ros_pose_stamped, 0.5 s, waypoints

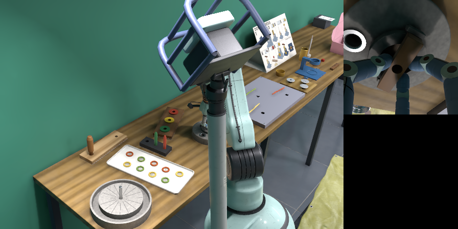R 359 -334 65, 0 -18 -98, 10 -98 18, 21, tips 0 -20 146, 14 11 145, -13 11 145. Base. Camera -550 981 1140, 55 -63 -54, -73 -68 4
pose: {position: {x: 0.3586, y: -0.3338, z: 0.0647}, orientation: {x: 0.995, y: 0.049, z: -0.003, w: 0.091}}
gripper: {position: 0.0209}
thumb: {thumb_x: 0.0000, thumb_y: -0.0203, thumb_z: 0.1458}
index: {index_x: 0.0138, index_y: 0.0110, index_z: 0.1445}
middle: {middle_x: -0.0133, middle_y: 0.0113, middle_z: 0.1446}
base: {forward: 0.0000, left: 0.0000, turn_left: 0.000}

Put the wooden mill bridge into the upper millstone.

pose: {position: {x: 0.3589, y: -0.3379, z: 0.0558}, orientation: {x: 0.998, y: 0.057, z: -0.009, w: 0.004}}
gripper: {position: 0.0054}
thumb: {thumb_x: 0.0000, thumb_y: -0.0141, thumb_z: 0.1437}
index: {index_x: 0.0106, index_y: 0.0055, index_z: 0.1425}
middle: {middle_x: -0.0099, middle_y: 0.0054, middle_z: 0.1426}
